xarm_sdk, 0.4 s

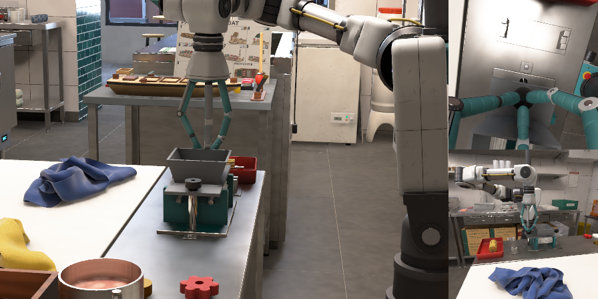R 445 -31 962, 1 0 -100, -98 20 -1, 10, tips 0 -12 200, 10 5 199, -9 5 199. Base. Camera 83 1391 1309, 22 -95 -23, -97 -23 2
arm.set_servo_cartesian([444.9, -31.1, 962.3, -179.7, 0.2, -101.3])
arm.set_gripper_position(48)
arm.move_thumb(0.0, -11.8, 199.7)
arm.move_index(10.5, 4.9, 199.4)
arm.move_middle(-9.4, 5.4, 199.5)
base.move(0.0, 0.0, 0.0)

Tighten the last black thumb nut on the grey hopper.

arm.set_servo_cartesian([445.1, -31.4, 952.3, -179.8, 0.3, -166.4])
arm.set_gripper_position(51)
arm.move_thumb(0.0, -11.9, 201.1)
arm.move_index(7.5, 6.9, 200.4)
arm.move_middle(-11.4, 4.6, 200.6)
